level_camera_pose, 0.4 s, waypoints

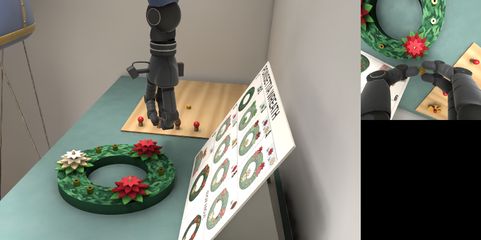R -31 386 864, 1 100 0, -35 0 94, 3, tips 0 -15 158, 15 10 160, -15 11 160. Base. Camera 476, 1 40 92, 100 -3 0
R492597466501600500465500594003t500500500i500500500m500500500 B500500500

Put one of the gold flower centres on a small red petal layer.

R484599458500600500465500594000t500502499i500499499m500498499
